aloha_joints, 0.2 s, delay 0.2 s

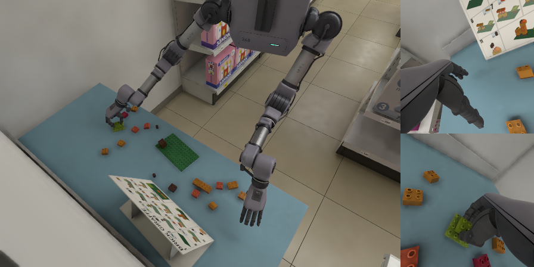R joints -1 41 57 16 -33 47, 376 -700 31, 2 -1 -100, 65 -76 2, 26, tips 14 25 124, 22 66 125, 5 66 125, -12 43 56, -28 40 51. L joints 24 -15 66 -18 -54 8, 621 140 103, 0 0 -100, -100 0 0, 96, tips 15 12 123, 26 -105 124, 5 -106 125, -16 -106 122, -40 -102 103. Torso joints 548. Base. Camera 1046 139 1121, -56 -26 -79, -38 93 -4
[0.422, -0.264, 1.143, -0.321, -0.937, 0.135, 1.00, 0.015, 0.012, 0.123, 0.026, -0.105, 0.124, 0.005, -0.106, 0.125, -0.016, -0.106, 0.122, -0.040, -0.102, 0.103, -0.025, 0.708, 0.994, 0.281, -0.568, 0.825, 0.27, 0.014, 0.025, 0.124, 0.022, 0.066, 0.125, 0.005, 0.066, 0.125, -0.012, 0.043, 0.056, -0.028, 0.040, 0.051, 0.548, 0.000, 0.000, 0.000]

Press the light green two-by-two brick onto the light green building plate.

[0.421, -0.263, 1.146, -0.320, -0.938, 0.133, 1.00, 0.015, 0.012, 0.123, 0.026, -0.105, 0.124, 0.005, -0.106, 0.125, -0.016, -0.106, 0.122, -0.040, -0.102, 0.103, -0.022, 0.698, 0.979, 0.271, -0.556, 0.825, 0.11, 0.017, 0.051, 0.116, 0.021, 0.052, 0.121, 0.005, 0.054, 0.121, -0.012, 0.042, 0.056, -0.027, 0.040, 0.051, 0.548, 0.000, 0.000, 0.000]
